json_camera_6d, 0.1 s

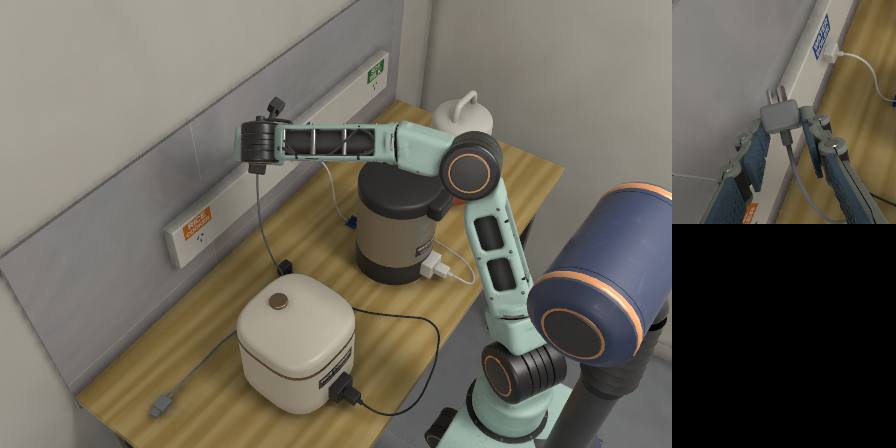R -160 -154 1389, -12 -6 99, 98 12 13, 32. Base. Camera 1273, 1 -69 -73
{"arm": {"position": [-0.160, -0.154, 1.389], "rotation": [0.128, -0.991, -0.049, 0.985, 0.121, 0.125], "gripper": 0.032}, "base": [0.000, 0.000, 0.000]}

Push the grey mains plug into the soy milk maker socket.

{"arm": {"position": [-0.160, -0.154, 1.390], "rotation": [0.128, -0.991, -0.048, 0.985, 0.121, 0.125], "gripper": 0.001}, "base": [0.000, -0.009, 0.000]}
